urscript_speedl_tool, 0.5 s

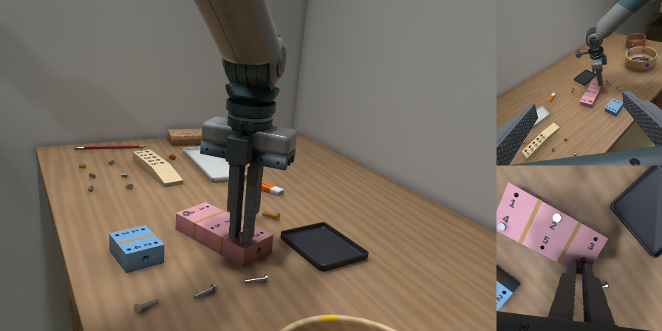R 15 338 637, 0 100 0, 93 0 -36, 11. L -415 -22 794, 87 47 -12, -18 7 -98, 128. Camera 392, 2 34 94, 100 -7 0

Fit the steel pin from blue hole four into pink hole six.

speedl(in_tool([0.000, 0.001, 0.012, 0.00, 0.00, 0.00]), a=5) # right
rq_move(255) # right
speedl(in_tool([0.000, 0.000, 0.000, 0.00, 0.00, 0.00]), a=5) # left
rq_move(0) # left
